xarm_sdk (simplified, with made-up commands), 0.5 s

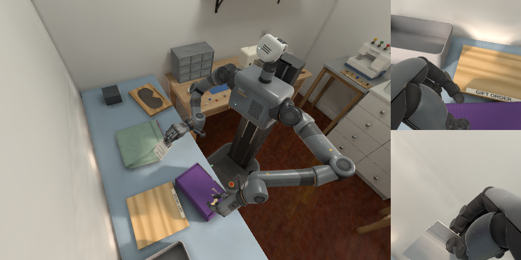R 568 -153 184, 84 -10 -53, 53 2 84, 0, tips 17 42 122, 24 55 124, 6 55 123, -14 43 56. L 595 214 137, 3 -64 -77, -98 -19 11, 11, tips 17 -27 123, 25 -65 125, 6 -44 75, -13 -40 67. Base. Camera 905 352 1046, -45 -43 -78, -74 67 6
right.set_servo_cartesian([568.2, -153.4, 184.3, 122.1, 4.0, 86.0])
right.set_gripper_position(0)
right.move_thumb(17.0, 42.3, 122.4)
right.move_index(24.2, 55.2, 123.7)
right.move_middle(5.6, 55.5, 122.7)
right.move_ring(-13.6, 42.8, 56.3)
left.set_servo_cartesian([595.3, 214.4, 137.1, 171.6, -39.3, -73.9])
left.set_gripper_position(98)
left.move_thumb(16.8, -27.1, 123.3)
left.move_index(25.2, -65.4, 124.6)
left.move_middle(5.6, -43.9, 75.2)
left.move_ring(-13.1, -40.2, 67.0)
base.move(0.0, 0.0, 0.0)

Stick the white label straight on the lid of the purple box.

right.set_servo_cartesian([558.9, -30.4, 175.4, 120.9, 4.8, 89.1])
right.move_thumb(18.2, 48.2, 119.8)
right.move_index(24.3, 50.4, 121.7)
right.move_middle(5.6, 52.7, 121.5)
right.move_ring(-13.4, 42.3, 56.6)
left.set_servo_cartesian([595.4, 214.5, 137.4, 171.6, -39.3, -74.0])
left.move_thumb(16.9, -26.5, 123.4)
left.move_index(25.0, -65.5, 124.5)
left.move_middle(5.6, -44.0, 75.6)
left.move_ring(-13.1, -39.9, 67.5)
